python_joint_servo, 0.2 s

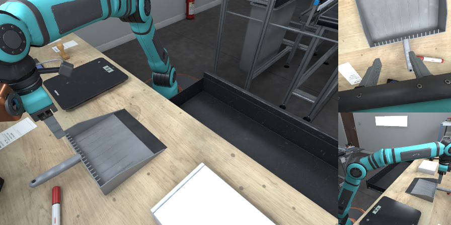R joints -32 24 58 0 98 31, 763 432 1053, 0 -1 -100, -1 100 -1, 60. Camera 755 870 1407, -45 -54 -71, -74 67 -5
arm.servo_j([-0.552, 0.421, 1.017, -0.003, 1.705, 0.542])
arm.gripper.move(0.060)

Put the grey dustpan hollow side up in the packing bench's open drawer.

arm.servo_j([-0.577, 0.472, 1.006, 0.000, 1.659, 0.567])
